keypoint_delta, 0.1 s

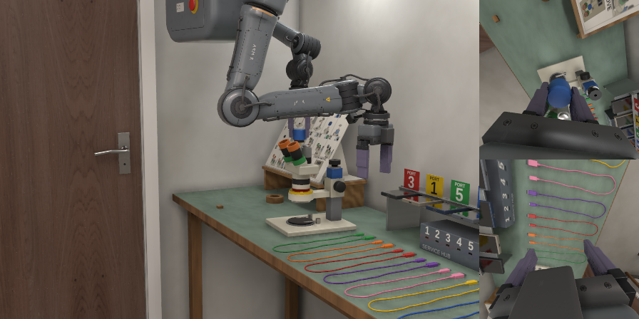R 350 281 1541, 0 100 0, -71 0 -70, 94. L 196 233 1965, 1 100 0, 99 -1 -15, 42. Base. Camera 528, 0 16 99, 100 0 0

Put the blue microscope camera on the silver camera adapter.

R500500500 L509479454489500499508499498 B500500500
